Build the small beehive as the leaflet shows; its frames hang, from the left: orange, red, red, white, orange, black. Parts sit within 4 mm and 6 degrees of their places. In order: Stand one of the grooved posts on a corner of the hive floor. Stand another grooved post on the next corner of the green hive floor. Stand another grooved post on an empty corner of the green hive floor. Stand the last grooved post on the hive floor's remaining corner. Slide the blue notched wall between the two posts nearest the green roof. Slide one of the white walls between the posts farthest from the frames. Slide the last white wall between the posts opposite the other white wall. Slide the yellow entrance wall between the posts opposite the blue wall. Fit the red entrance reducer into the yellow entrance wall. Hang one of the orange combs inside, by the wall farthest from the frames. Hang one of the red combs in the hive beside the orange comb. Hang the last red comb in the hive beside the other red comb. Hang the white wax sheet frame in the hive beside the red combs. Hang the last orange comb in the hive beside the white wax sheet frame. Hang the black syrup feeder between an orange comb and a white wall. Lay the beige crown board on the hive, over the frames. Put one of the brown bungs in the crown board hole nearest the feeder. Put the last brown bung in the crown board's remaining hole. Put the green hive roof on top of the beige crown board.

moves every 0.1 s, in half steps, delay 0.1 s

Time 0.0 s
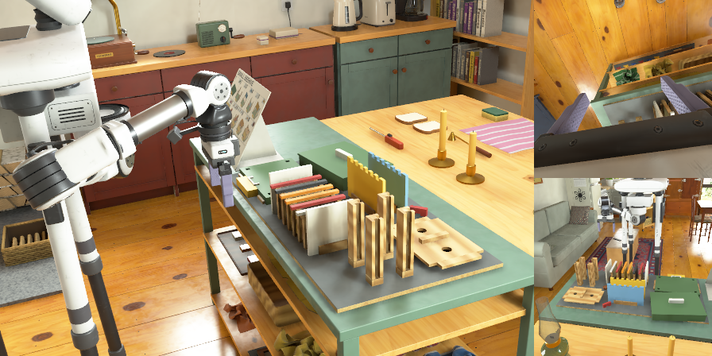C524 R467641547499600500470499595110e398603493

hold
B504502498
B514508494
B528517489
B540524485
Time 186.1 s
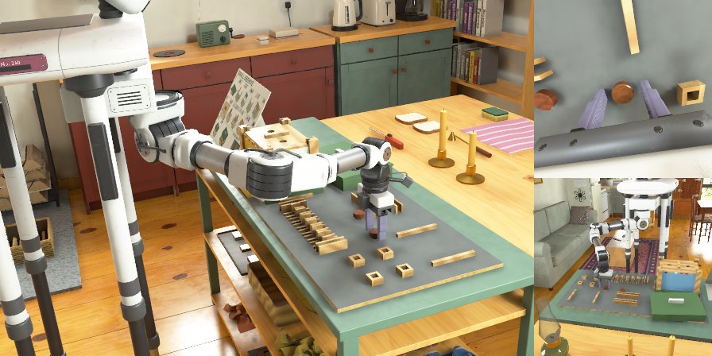C524 R558703605499600501534501406052e495629543

hold
hold
hold
hold
R500486500
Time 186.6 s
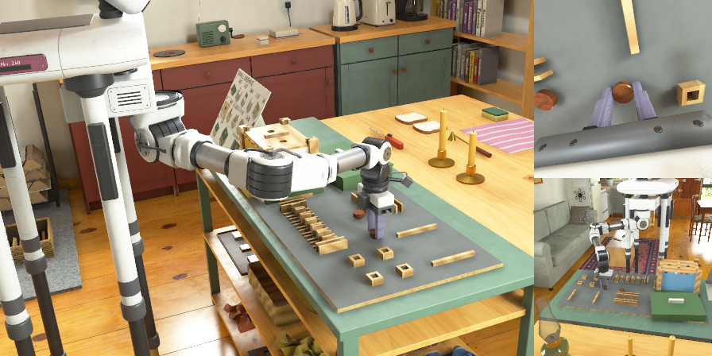C524 R558703605499600501534501406030e495629543

R498468501
R494444507
R490426517
R479418532
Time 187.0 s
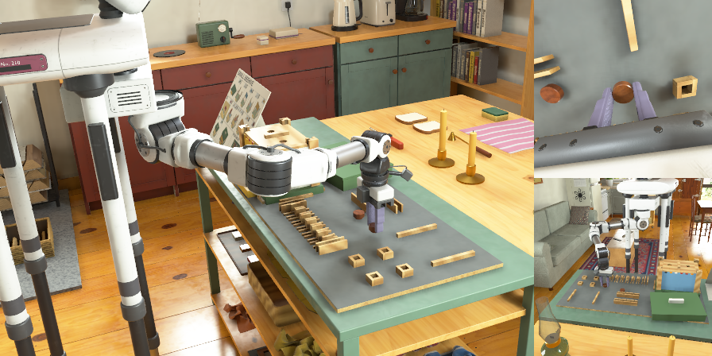C524 R558697606499600501534501406030e494626542

R468418550500500500500
R460426561
R454434568
R450442574
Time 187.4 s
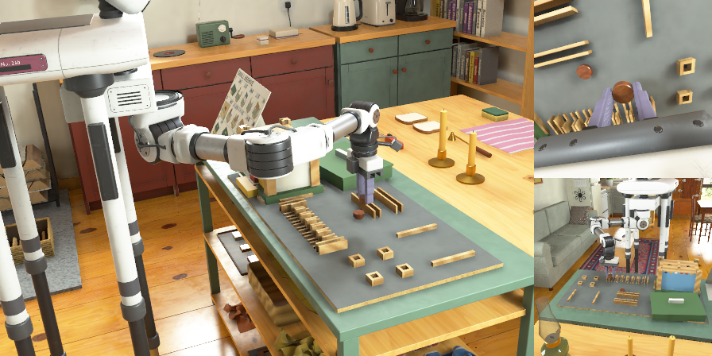C524 R552680615500600500534500406030e496617544

R449448577
R448454579
R446458580e525482541
R444462581
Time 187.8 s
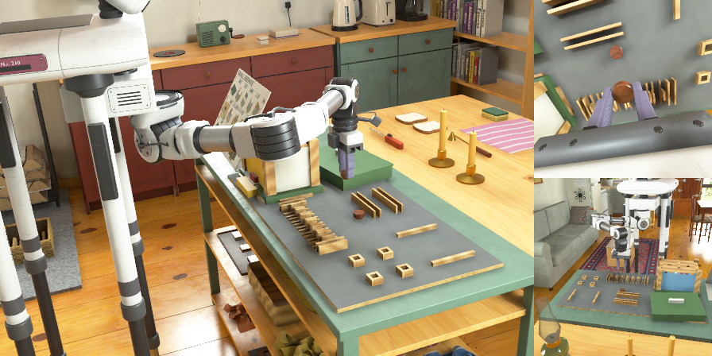C524 R541668631500600500534500406030e500610551

R445464583
R445466583
R444468585
R444470585
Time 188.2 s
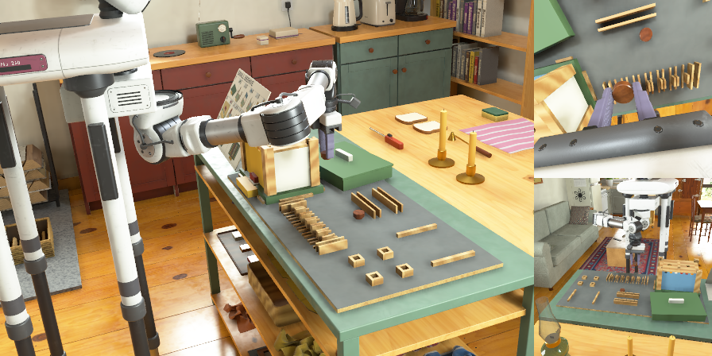C524 R530660648500600500534500406030e505605561

R444472585
R444474585
R442478586
R442484586
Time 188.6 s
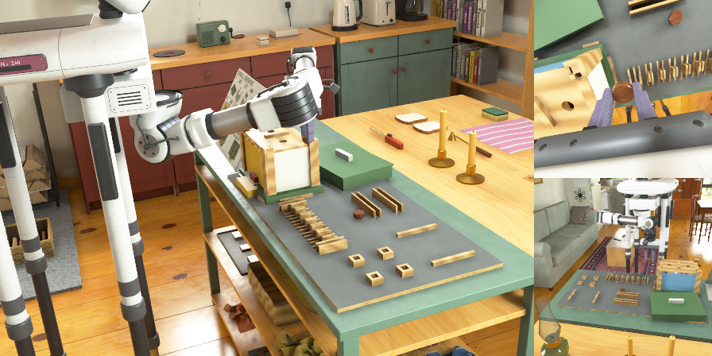C524 R518654666500600500534500406030e510599576

R442494586
R445510583
R451524572e510510573
R469532545
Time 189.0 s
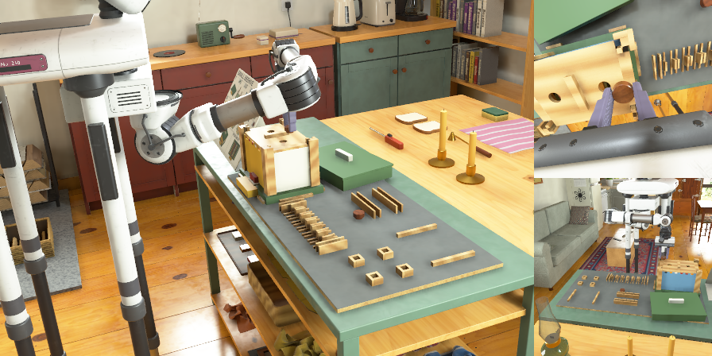C524 R506653684500600499534499406030e513596594

R487532520
R498524505
R500512500
R500504500
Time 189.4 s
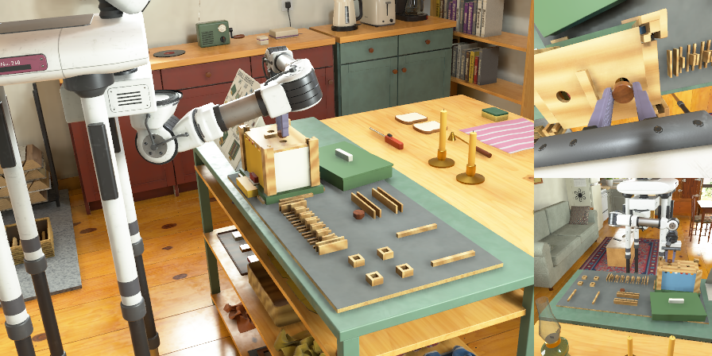C524 R502659690500600499534500406030e514599601

hold
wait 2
R500502500
R500506500
R500508500
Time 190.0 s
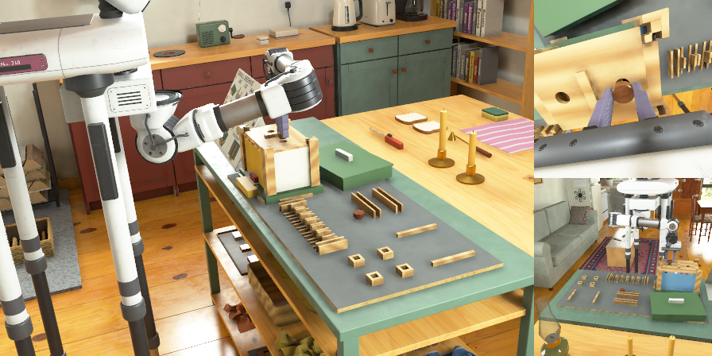C524 R502660690500600500534500406030e514599601

R500510500
R500510500
R500510500
R500510500
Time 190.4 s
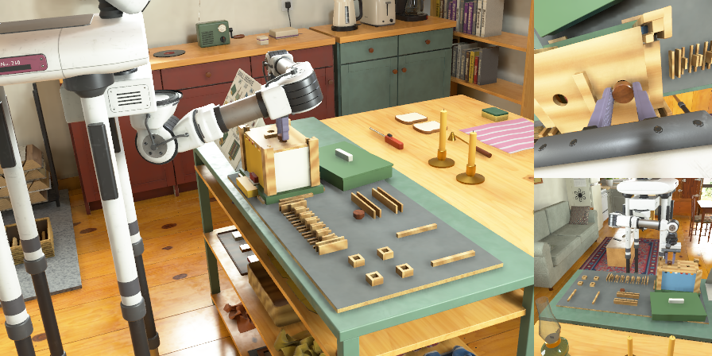C524 R502662690500600500534500406030e515600601

R500510500
R500510500
R500508500
R500506500
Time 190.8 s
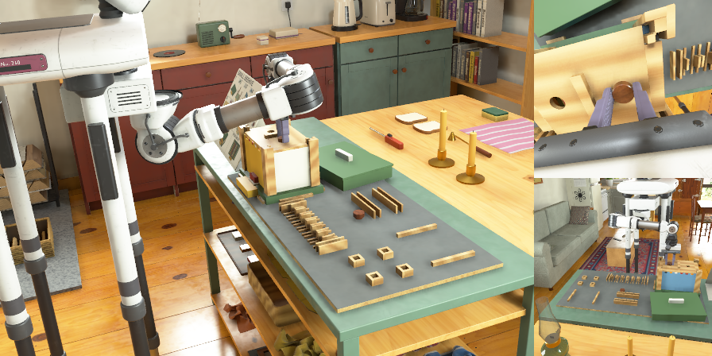C524 R502664690500600500534500406030e515601601

hold
hold
R500500500
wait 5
R500500500500500500514
hold
hold
hold
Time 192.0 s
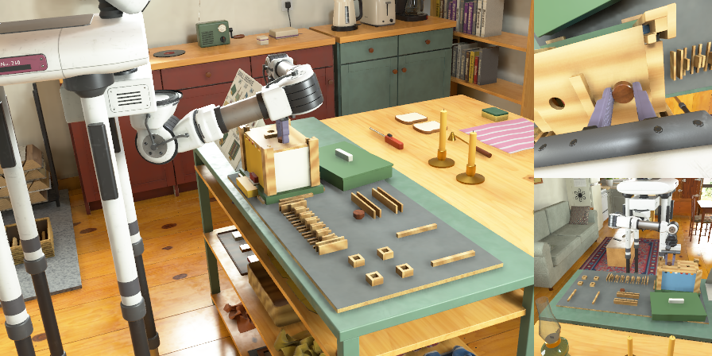C524 R502664690500600500534500406030e515601601

hold
hold
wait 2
R500484500
R502464499500500500508
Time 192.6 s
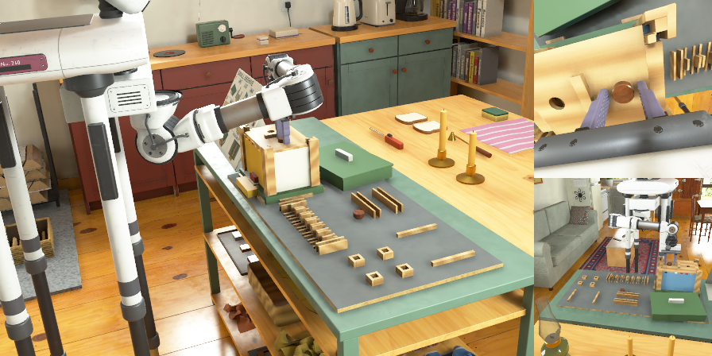C524 R501664690500600500534500406044e515601601

R509444490
R521440476500498500500
R540456456500494500500
R558480435500492500500
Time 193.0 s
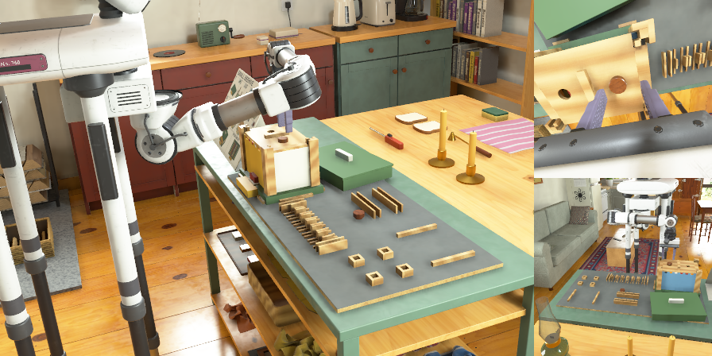C524 R505653687500600500535500406052e513597598

R567504425500490500500
R568518423498490501500
R566528424498490501500
R565532426500490500500
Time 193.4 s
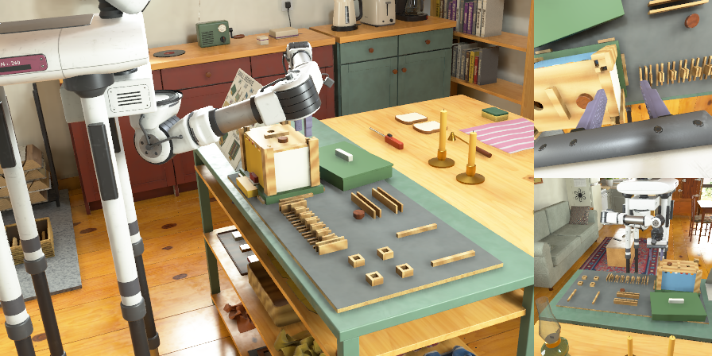C524 R518654671499600500542500409052e512599584

R565536426500490500500
R564540429500490500500
R562544429500492500500
R563548431499492498500e488536455
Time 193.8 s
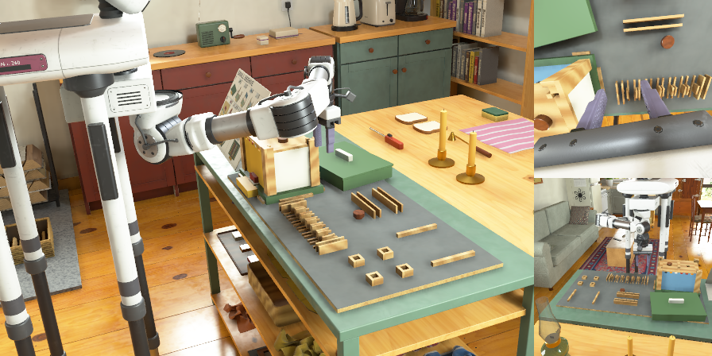C524 R532662656499600500548501412052e509605570

R561552432499492498500e486538456
R556558436500492500500
R551568440500492500500
R546576449500492500500
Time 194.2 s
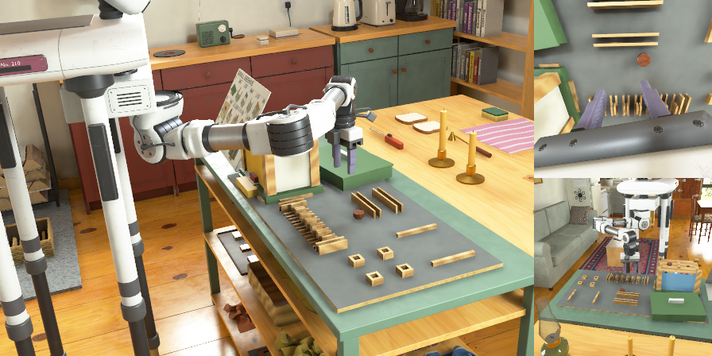C524 R544674642499600501553501415052e507613561

R537584459
R527584470499496498500
R514570481
R506548493
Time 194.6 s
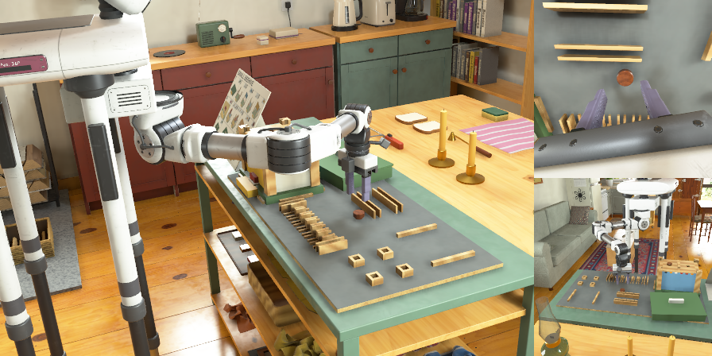C524 R551691634499600500557501418052e505622557

R502524499
hold
R500500500
hold
R500502500
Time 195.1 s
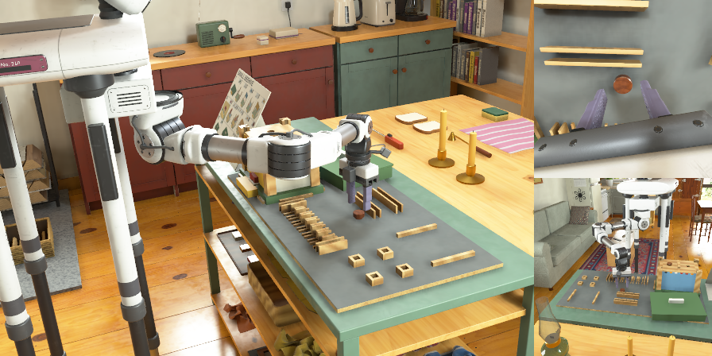C524 R551696634499600501557501418052e505625557

R500516500
R498530501
R498536501
R500530500
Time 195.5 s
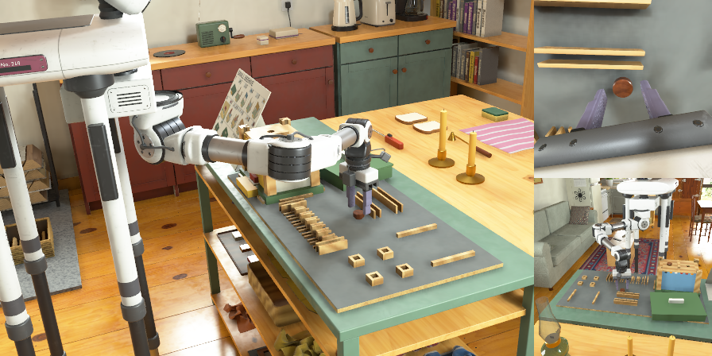C524 R551700634499600500557501418052e505626557

R500518500
hold
hold
R500498500500500500468
hold
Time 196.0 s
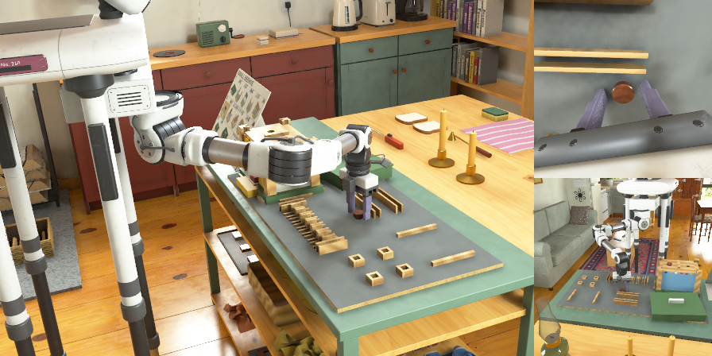C524 R551703634499600501557501418052e506628557

R500500500
hold
hold
hold
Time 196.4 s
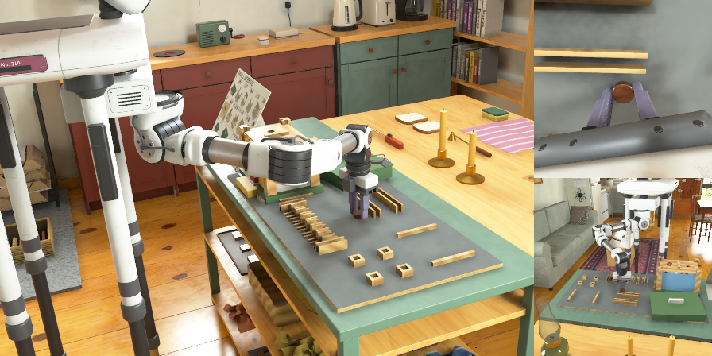C524 R551703634499600501557501418031e506628557

hold
hold
R500486500
R500466500
R497438503
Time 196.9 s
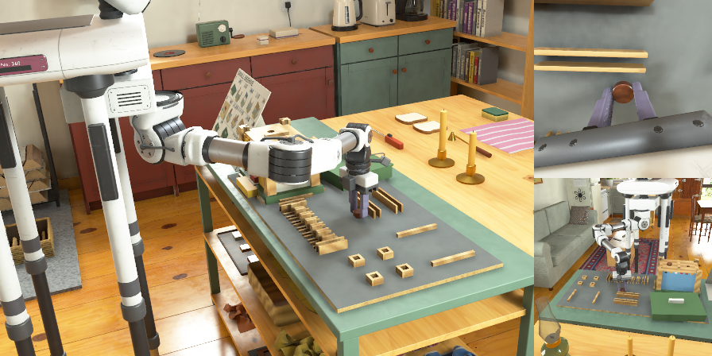C524 R551701634499600501557501418030e506628557

R492416512
R484404524
R476404536e507458517
R466410548
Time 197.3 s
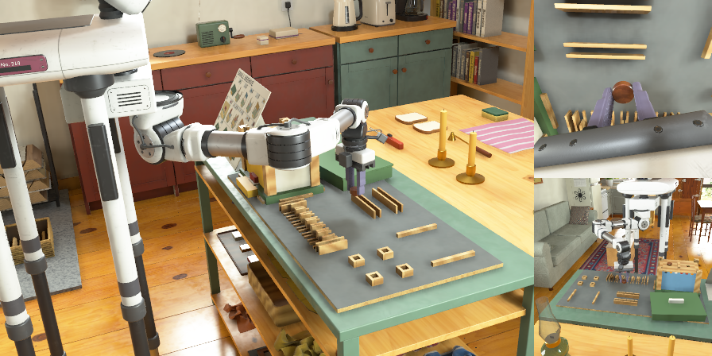C524 R549683638500600500557501418030e506619558

R459418558
R452428567
R448436573
R445446576
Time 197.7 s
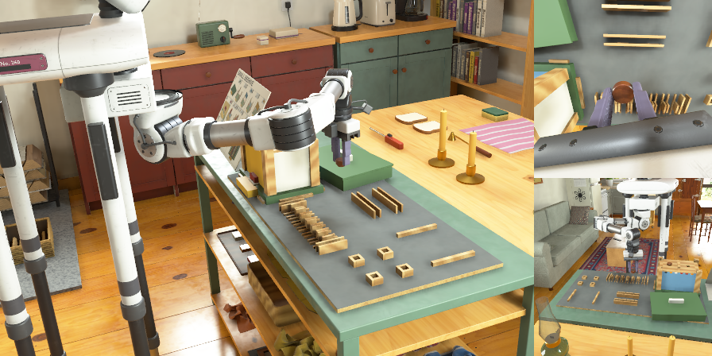C524 R540666650500600500557500418030e508611564

R442452580
R441458582
R440462585
R438468586
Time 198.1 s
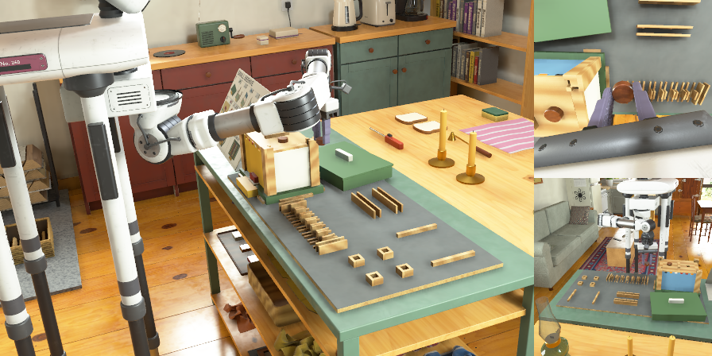C524 R528656667500600500557500418030e511604577

R438472586
R438476588
R437478588
R437482588e500490586
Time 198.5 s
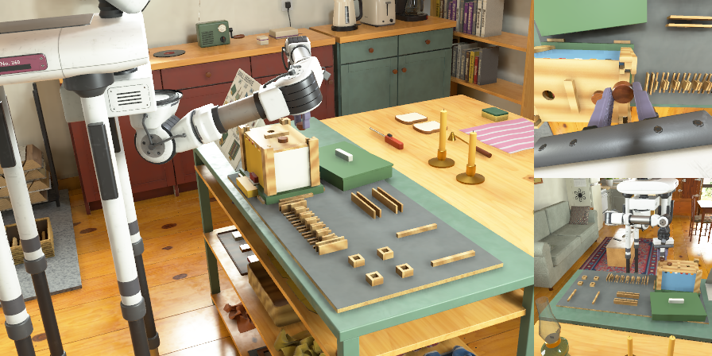C524 R515651685500600499557500418030e514598593

R437486588e496494592
R435494589
R436504586
R442526580
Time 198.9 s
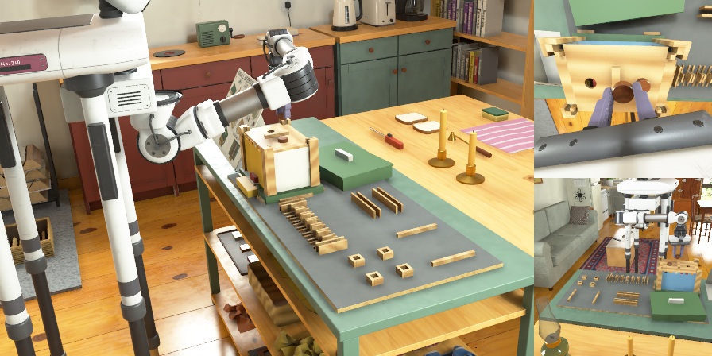C524 R501649704500600499557499418030e513596613

R452546567
R470550542501500502500
R488540518
R498526505
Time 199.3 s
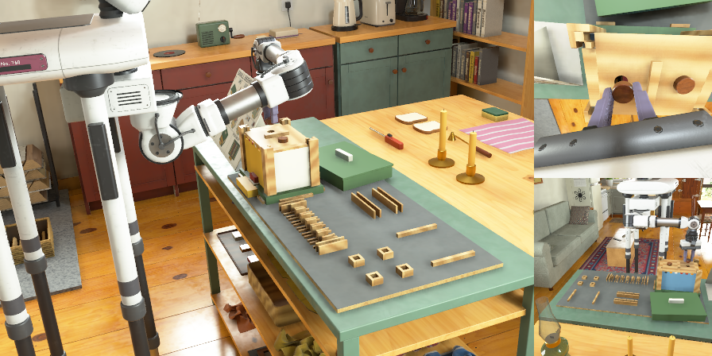C524 R493657716499600499557499418030e511599628

R500514500
hold
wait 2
R500502500
R500506500
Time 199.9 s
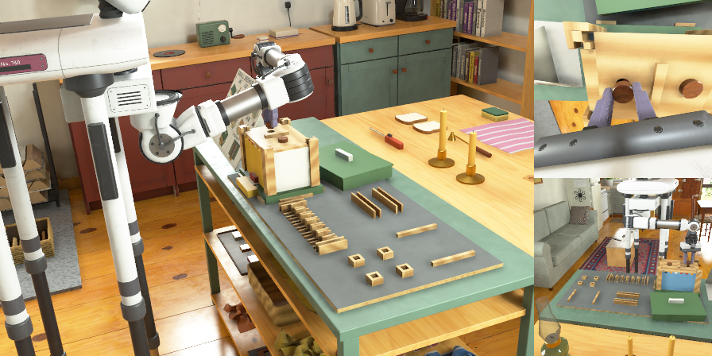C524 R492660716499600499557500418030e511601628

R500510500501500497500
R498510501
R498508501
R500508500
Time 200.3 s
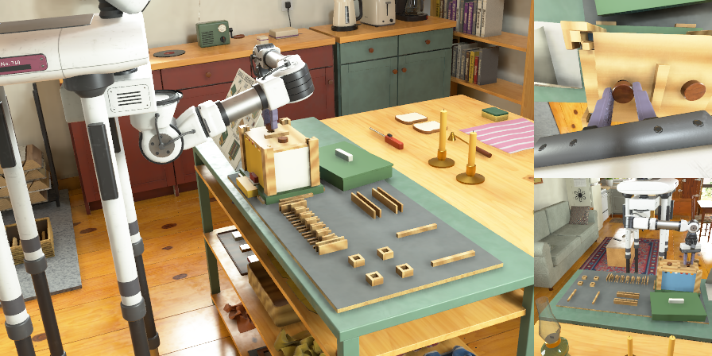C524 R492661716500600500557500418030e511601628

R500510500
R500512500
R500510500
R502510499
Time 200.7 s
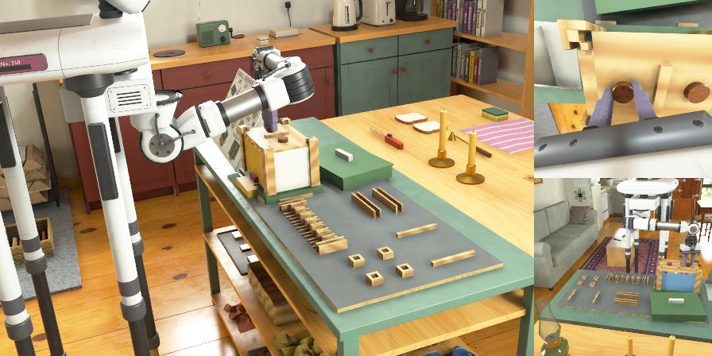C524 R492663716500600500557500418030e511602628

R502508499
R500504500
hold
hold
R500500500
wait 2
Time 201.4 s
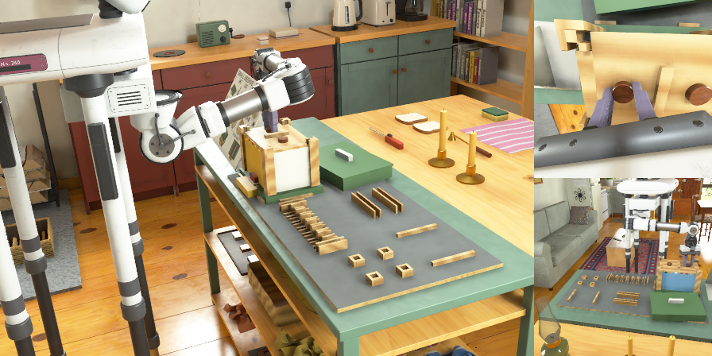C524 R492664716500600500557500418030e512603628

hold
R500500500500500500514
hold
hold
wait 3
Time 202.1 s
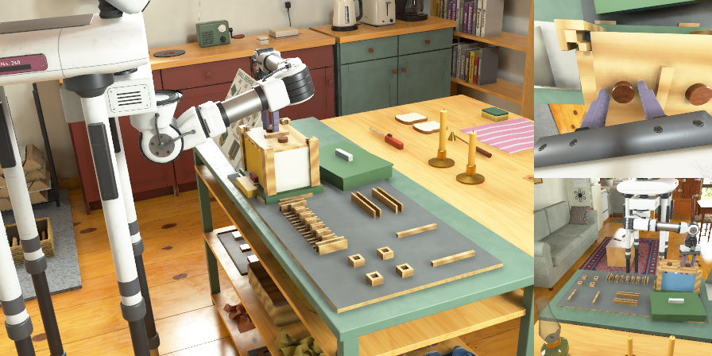C524 R492664716500600500557500418044e512603628

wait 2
R500484500
R502466499500498500497
R515448500500490500500
R534442504500476500500
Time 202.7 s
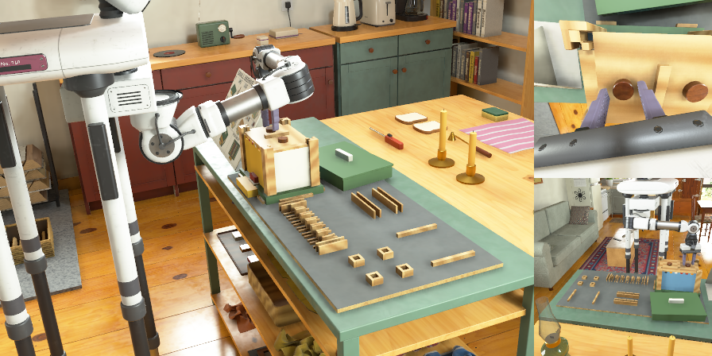C524 R492661716500600500557500418044e511601628

R561458506500458500500
R580484506500442500500
R591506506500436500500
R594516507500434500500
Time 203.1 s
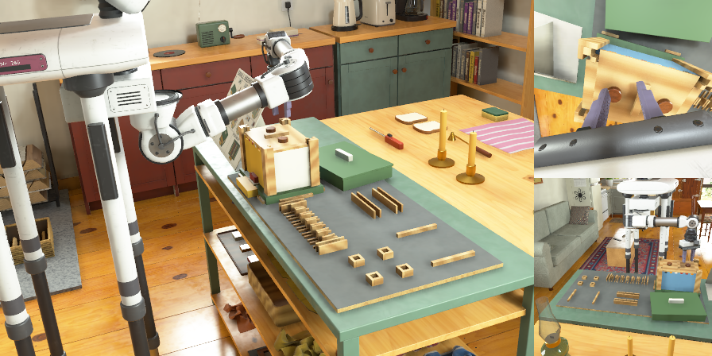C524 R504653717500600500578500437041e511600627

R594522507500432500500
R594526507500432500500
R592534508500434500500
R592540508501434497500
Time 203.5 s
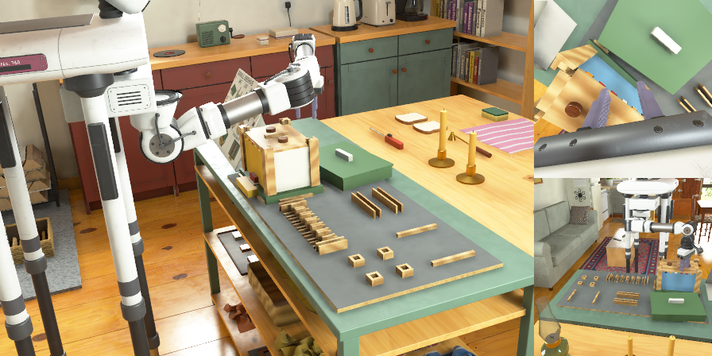C524 R524657719498600500598502481041e512606630

R590552509501434497500
R585562508499438498500
R570578508500448500500
R552584507502460499500
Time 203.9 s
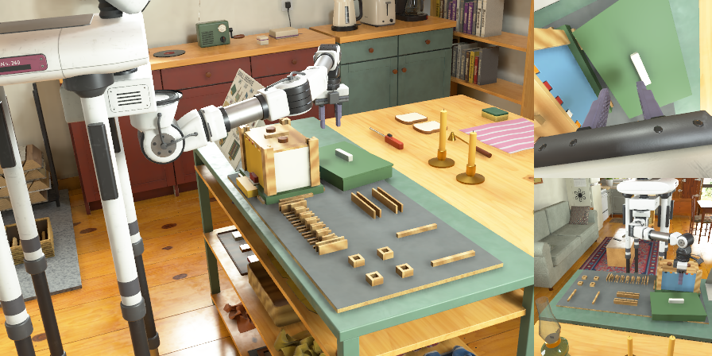C524 R543667720498600499596502528041e511614637

R531574502501476497500
R513552501501490497500
R503528503
hold
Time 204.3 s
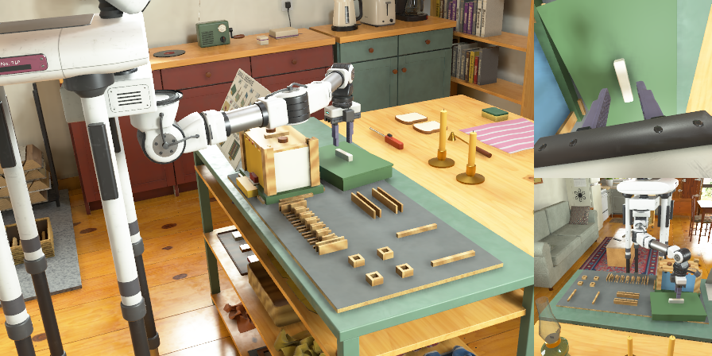C524 R550683721498600499589502546041e509622641

hold
hold
R501510497
R502522495
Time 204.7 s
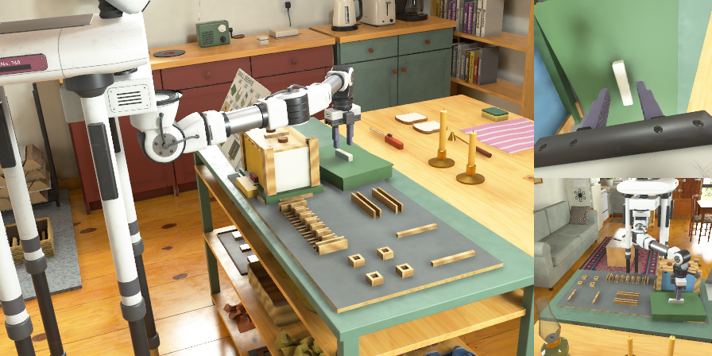C524 R550684721499600500589501546041e509622641

R502536495
R500540500
R500534500
R500524500
